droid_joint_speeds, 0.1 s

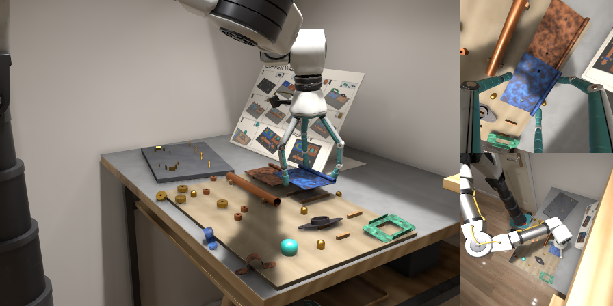R joints 50 59 -69 97 65 -76 54, 557 -397 55, 6 -2 -100, 96 -28 7, 103, tips 0 -64 199, 44 32 200, -45 32 200. Torso joints 479. Base. Camera -274 -927 406, 70 66 -29, 69 -73 -1

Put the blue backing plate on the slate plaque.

[0.13, -0.37, -0.08, 0.08, -0.10, -0.31, 0.48, 0.49, 0.000, 0.000, 0.000, 0.000, 0.000, 0.000, 0.000, 0.000, 0.000, 0.000, 0.000, 0.000, 0.00]
